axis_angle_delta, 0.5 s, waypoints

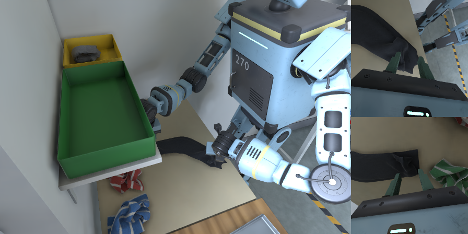R 534 -41 832, -1 -11 -99, 100 -1 -1, 46. L 268 131 828, -26 -44 -86, -87 49 1, 46. Base. Camera 669 622 1553, -29 -71 -65, -93 36 1

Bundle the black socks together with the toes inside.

right position: -0.6 -3.2 1.1
left position: 0.0 0.3 0.3; rotation: 0.61 -0.49 -0.62 12.2; gripper: 4.8
base: 0.0 0.0 0.0
